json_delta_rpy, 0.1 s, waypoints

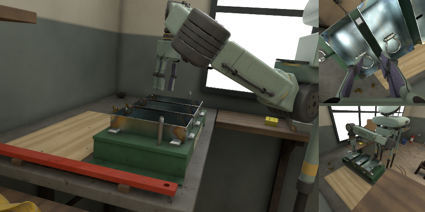R 617 -78 164, 3 8 -100, 53 84 8, 46. Base. Camera 405 762 289, 25 -94 -23, -96 -28 9

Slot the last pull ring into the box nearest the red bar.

{"arm": {"position": {"x": -28.7, "y": -89.7, "z": 4.6}, "rotation": {"roll": -0.8, "pitch": -0.3, "yaw": -25.0}, "grip": 0.46}, "base": {"forward": 0.0, "left": -0.4, "turn_left": 0.0}}
